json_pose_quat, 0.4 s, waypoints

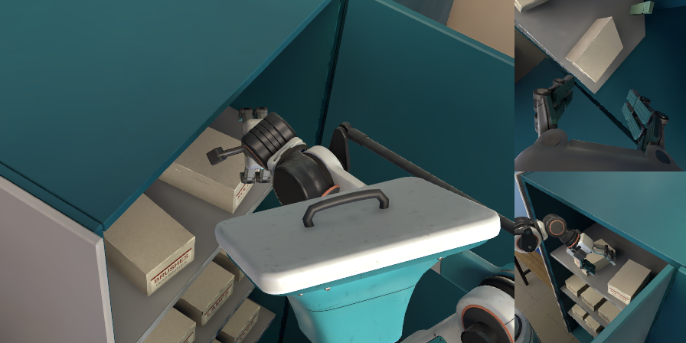R 517 -68 240, 55 -32 -77, 66 -39 64, 98. Camera -309 641 1453, 48 -43 -76, -59 -80 7
{"arm": {"position": [0.517, -0.068, 0.240], "rotation": [0.297, 0.815, 0.468, 0.170], "gripper": 0.098}}

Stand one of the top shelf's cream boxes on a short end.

{"arm": {"position": [0.518, -0.069, 0.140]}}
